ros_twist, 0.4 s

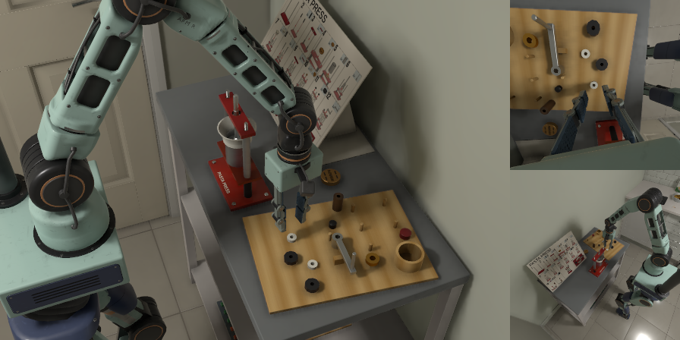R 446 -53 77, -1 0 -100, -99 -17 1, 36. Base. Camera 82 -848 1089, 24 66 -71, 94 -35 -1

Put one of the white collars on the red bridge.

twist: {linear: {x: 0.002, y: -0.014, z: -0.041}, angular: {x: 0.00, y: 0.00, z: 0.00}}
gripper: {position: 0.036}
cmd_vel: {linear: {x: 0.000, y: 0.000}, angular: {z: 0.000}}
